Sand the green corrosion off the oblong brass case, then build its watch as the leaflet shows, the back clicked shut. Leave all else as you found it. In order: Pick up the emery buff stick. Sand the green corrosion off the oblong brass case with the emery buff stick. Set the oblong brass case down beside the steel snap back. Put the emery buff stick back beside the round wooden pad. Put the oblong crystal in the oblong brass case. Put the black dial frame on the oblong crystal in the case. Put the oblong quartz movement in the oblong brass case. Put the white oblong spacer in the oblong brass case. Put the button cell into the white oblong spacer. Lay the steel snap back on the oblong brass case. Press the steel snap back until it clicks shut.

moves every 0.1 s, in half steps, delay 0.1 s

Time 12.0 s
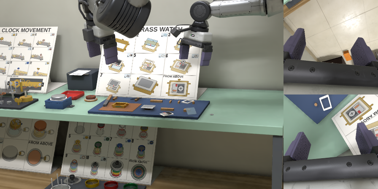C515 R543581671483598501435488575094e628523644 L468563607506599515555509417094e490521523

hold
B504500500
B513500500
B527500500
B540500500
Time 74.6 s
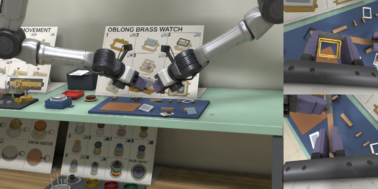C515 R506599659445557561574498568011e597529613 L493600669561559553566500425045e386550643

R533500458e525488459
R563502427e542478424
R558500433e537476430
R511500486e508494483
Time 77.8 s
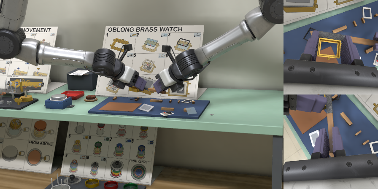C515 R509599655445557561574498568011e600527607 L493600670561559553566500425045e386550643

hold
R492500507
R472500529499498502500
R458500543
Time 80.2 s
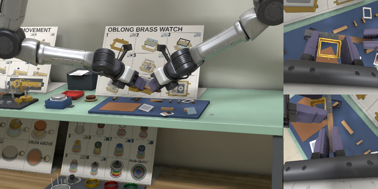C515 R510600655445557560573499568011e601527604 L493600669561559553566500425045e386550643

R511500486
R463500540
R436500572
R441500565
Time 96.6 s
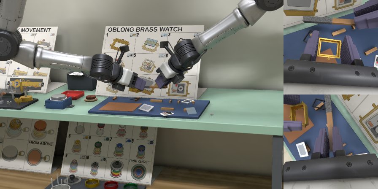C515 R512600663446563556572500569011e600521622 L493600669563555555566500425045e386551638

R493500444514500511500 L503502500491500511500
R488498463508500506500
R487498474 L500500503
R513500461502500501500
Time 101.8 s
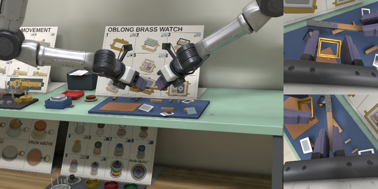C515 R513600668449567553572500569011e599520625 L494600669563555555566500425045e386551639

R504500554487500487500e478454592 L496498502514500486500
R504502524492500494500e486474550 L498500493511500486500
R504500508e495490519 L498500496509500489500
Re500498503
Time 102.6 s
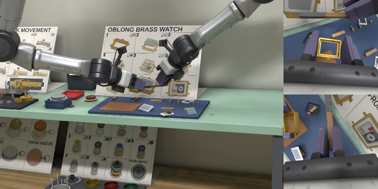C515 R514599676453573549572500569011e596514638 L492599669567544560566500425045e384551632

L431480484496490505500
R494500498 L417476483495486506500
R479502488502494501500 L409474479495484506500e430458483
R457504477505486504500 L406474480495486506500e430454486
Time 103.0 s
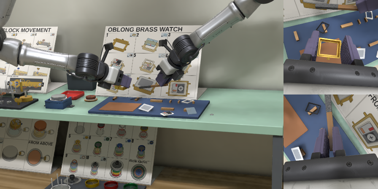C515 R512600675452573548571500570011e596514638 L475594665560549564573500431045e371544628

R435508466507476508500 L406474480493486505500e431450484
R417508457509470512500 L412476482493486505500
R412510451509468512500 L431480487496488505500
R408510448509468512500 L452486490498492503500
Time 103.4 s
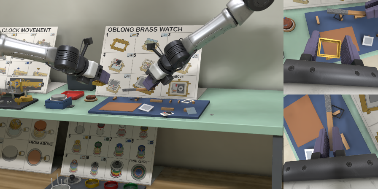C515 R496601666438567542556500583011e589522638 L457589661552554567579500438045e358534625

R410512449507468513500 L477492494
R413516452506470512500
R429526461504474511500 L499500502500498500500
R447532471504480508500
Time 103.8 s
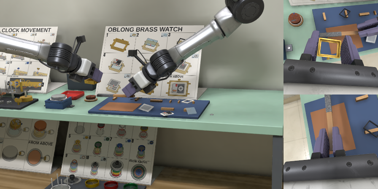C515 R478605657425559530537500593011e579531637 L454588661550554567580500440045e356532625

R472534483
R491532493500496503500
R500524500
R501514498500500500500
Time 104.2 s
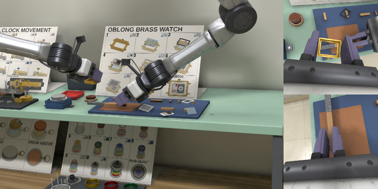C515 R474612655422557526532500595011e575537631 L454588661550555567580500440045e356532625

R500506500
hold
hold
hold
R502498501500500500510
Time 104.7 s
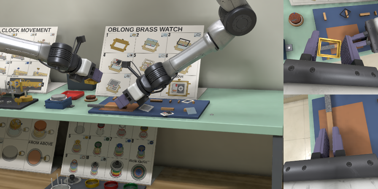C515 R474612654422557527532500595011e575538631 L454588661550554567580500440045e356532625

hold
R500500500
hold
hold
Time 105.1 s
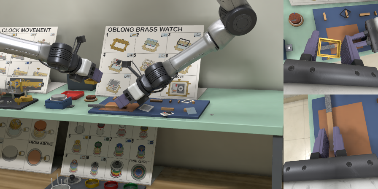C515 R474612654422557527532500595021e575537631 L454588661550554567580500440045e356532625

hold
R500486500
R500464500
R511450499500508500500
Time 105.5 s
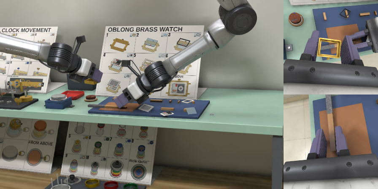C515 R474609654422557527532500595021e576535633 L454588661550554567580500440045e356532625

R526450493500520500500
R538462484500530500500 L507502498500506500500
R542476482500536500500 L517504495499514502500
R545486485500538500500 L527506498499524502500
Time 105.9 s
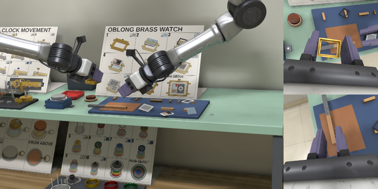C515 R481601652429557541550500587021e584533627 L456589660553555565577500437045e356532626

R546488483500538500500 L538508497500532500500
R549488483500538500500 L544510496498536499500
R549488483500538500500 L548510494497538500500
R549488483502538501500e519504434 L547510496499540502500
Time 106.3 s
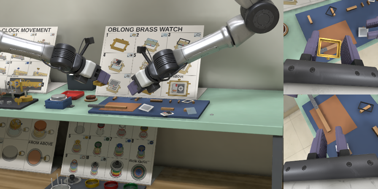C515 R491598648443558558571500570021e590535612 L464591659567555550560500420045e358534635

R546486483502538501500 L545510495500540500500
R548486482500538500500 L545510495500540500500
R548488482500540500500 L545512495499540502500
R548488482500540500500 L544510496499540502500
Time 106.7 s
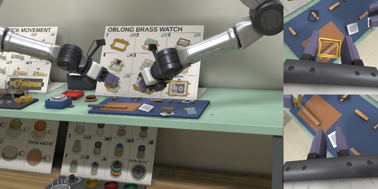C515 R501595644461558572588500547021e593535599 L474593658578556529534500406045e363535649

R548488482500538500500 L544510496499538502500
R548488482500538500500e504498460 L545510495500538500500e551492604
R548488482500538500500 L546510493500540500500e564484616
R542488485500532500500 L544510496499540502500e572476618
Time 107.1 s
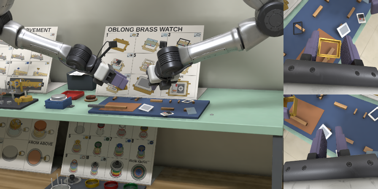C515 R511593640482558580598501521021e594535589 L484595657583556506507500400045e373534669

R531492486500524500500 L542510495499540502500e581472610
R519496492501516498500 L543510493499540502500e589470601
R508498496501508498500 L542510495500540503500e595466593
L542510495500538503500e599466581
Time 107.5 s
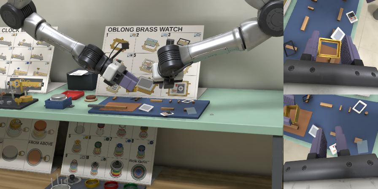C515 R516592638493557582600500509021e594535586 L492597656580557482478500402045e391528690

L542510495500538503500e600466566
L543510493500540500500e599470552
L542510495500540500500
L541512494500540503500
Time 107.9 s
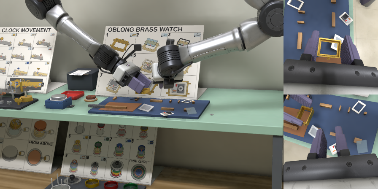C515 R516592639493557582600500509021e594535586 L501600655572557461452500412045e411522701

R500500500 L542510492500538503500
L542510495500538500500e564504500
L542510495500538500500e556512491
L541514494502540501500
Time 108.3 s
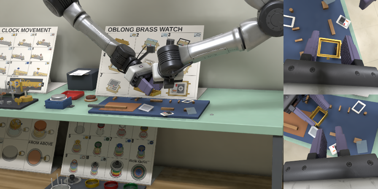C515 R516592639493557582600500509021e594535586 L511602653556558440427500432045e425522701

L542514495502538501500
L541520497502536501500
L535526497502534501500
L525530497500526500500
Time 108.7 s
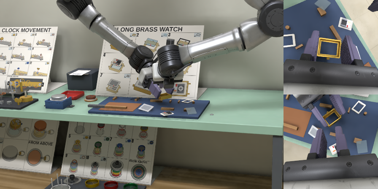C515 R516592639493557582600500509021e594535586 L518606652540559430413500451045e439525697

L514532498500514500500
L504532498
L500522500
L500512500
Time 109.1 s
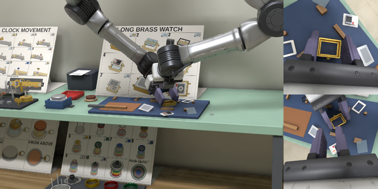C515 R516592638493557582600500509021e594535586 L520612652535559427410500456045e444530691

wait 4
L500500500500500500510
hold
hold
hold
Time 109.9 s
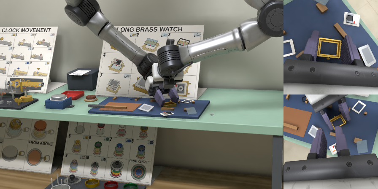C515 R516592639493557582600500509021e594535586 L520613652535559427410500456045e444530691

hold
hold
L500488500
L500466500
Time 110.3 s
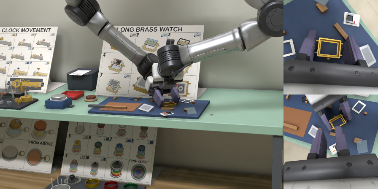C515 R516592639493557582600500509021e594535586 L520613652535559427410500456055e444530691

L482452504500494500500
L451456507502484501500e439458551
L420472511503474502500e415462550
L404488511505468504500
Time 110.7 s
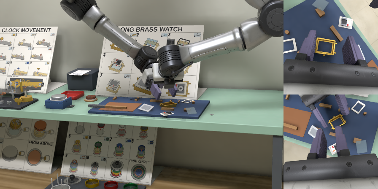C515 R516592639493557582600500509021e594535586 L514604653541560431414500449055e433522701

L399498512503466502500
L396500512503466502500
L396502512503466502500
L398500514505466504500
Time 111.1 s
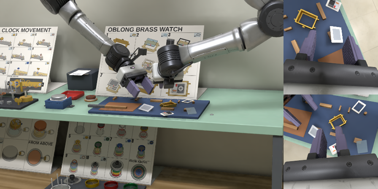C515 R516592638493557582600500509021e594535586 L492603656555563445429500430055e410518704

L398502514503464505500
L398500514502464504500
L398504514502466504500
L398510514502468504500
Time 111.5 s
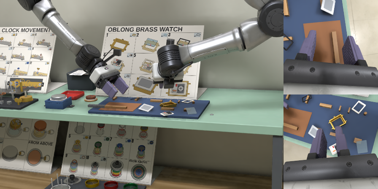C515 R516592639493557582600500509021e594535586 L471603659565566462449500414055e386514700

L413516513502470504500
L434520506502478504500
L462516506500486503500
L485508503
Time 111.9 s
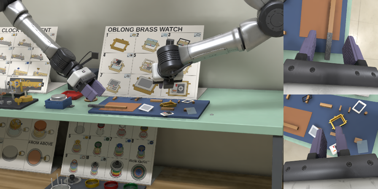C515 R516592638493557582600500509021e594535586 L454607661569568475466500406055e370515688

hold
hold
hold
L500500500500500500476
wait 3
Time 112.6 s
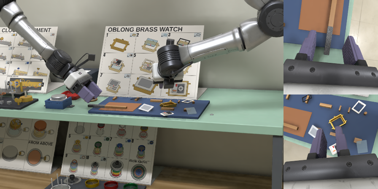C515 R516592639493557582600500509021e594535586 L453607662569568476468500405055e369515687

hold
hold
hold
hold
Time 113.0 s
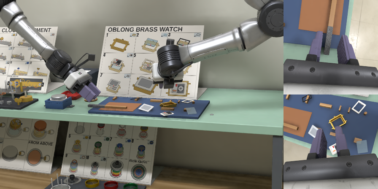C515 R516592639493557582600500509021e594535586 L453607662569568476468500405031e369515687

L503506500
L506514499500502500500
L508520499500504500500
L510522500
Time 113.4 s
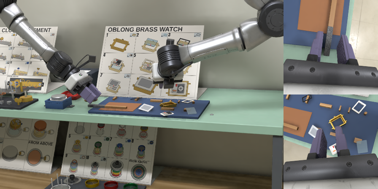C515 R516592639493557582600500509021e594535586 L455610661569568475466500406031e370517686

L507520498500502500500
L504518498
L503512500
hold
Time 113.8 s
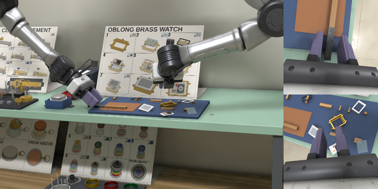C515 R516592638493557582600500509021e594535586 L455613661568568475466500406031e371520684

hold
hold
L500500500500500500469
hold
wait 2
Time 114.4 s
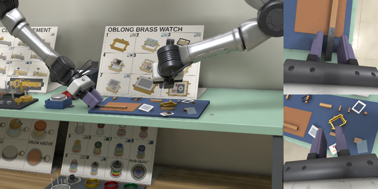C515 R516592639493557582600500509021e594535586 L456613661568568475466500406027e371520684

hold
hold
hold
hold
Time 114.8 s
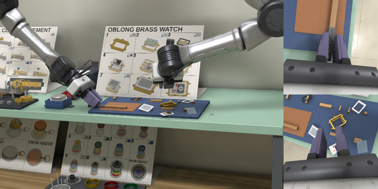C515 R516592639493557582600500509021e594535586 L456613661568568475466500406012e371520684

L500496500
L500476500
L502456501500498500500
L502452507500488500500
L505464507500476500500e494476513
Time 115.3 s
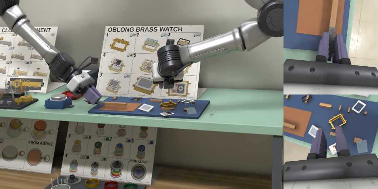C515 R516592639493557582600500509021e594535586 L456606662569569477469500405012e372514690

L506480505497466500500
L508494506497462500500
L507500511500460500500
L508500509500458500500
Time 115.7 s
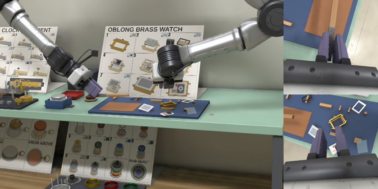C515 R516592639493557582600500509021e594535586 L457604663572569492491499400012e369515687

L507500508500460500500
L507500511500460500500
L507498511500460500500
L505498509497460500500
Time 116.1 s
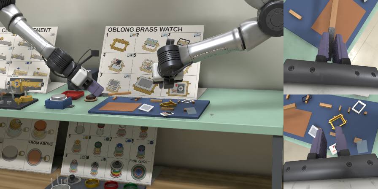C515 R516592639493557582600500509021e594535586 L459604666571569516524498403012e368519682

L505500509497460500500e505524481
L505500509498460499500e509526482
L507500508500460500500
L505500509500460500500
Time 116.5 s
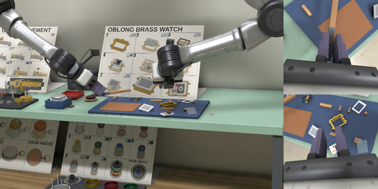C515 R516592639493557582600500509021e594535586 L460604667565569533548497412012e369525678

L504500508500462500500
L503500510498462499500
L504500508498460499500
L504502508498460499500
